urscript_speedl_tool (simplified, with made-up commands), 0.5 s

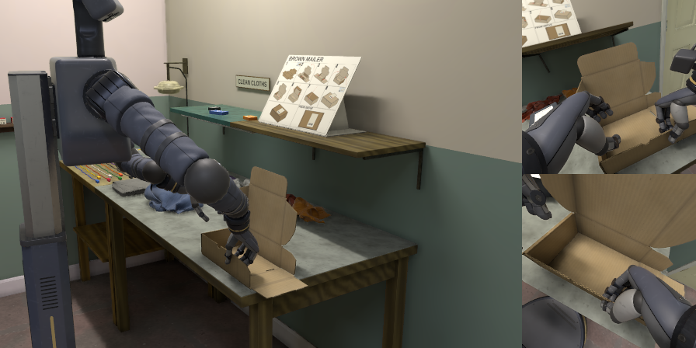R -85 609 1424, -46 88 10, 75 32 58, 0, tips 16 37 123, 20 50 124, 5 51 122, -11 54 119, -27 51 109. L -146 506 1545, 45 86 -25, -82 29 -49, 40, tips 15 -21 124, 21 -75 125, 4 -77 125, -12 -76 122, -28 -78 109. Base. Camera 651, 0 24 97, 100 0 0

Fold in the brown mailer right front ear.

right: speedl(in_tool([0.000, 0.000, 0.000, 0.00, 0.00, 0.00]), a=5)
right: rq_move(255)
right: set_thumb([0.000, 0.000, 0.000])
right: set_index([0.000, 0.000, 0.000])
right: set_middle([0.000, 0.000, 0.000])
right: set_ring([0.000, 0.000, 0.000])
right: set_little([0.000, 0.000, 0.000])
left: speedl(in_tool([0.010, 0.070, 0.069, -0.59, -0.11, -0.14]), a=5)
left: rq_move(169)
left: set_thumb([0.001, -0.013, -0.001])
left: set_index([-0.001, 0.010, -0.001])
left: set_middle([0.000, 0.012, -0.001])
left: set_ring([0.000, 0.009, 0.000])
left: set_little([0.000, 0.009, 0.000])
set_base([0.000, 0.000, 0.000])
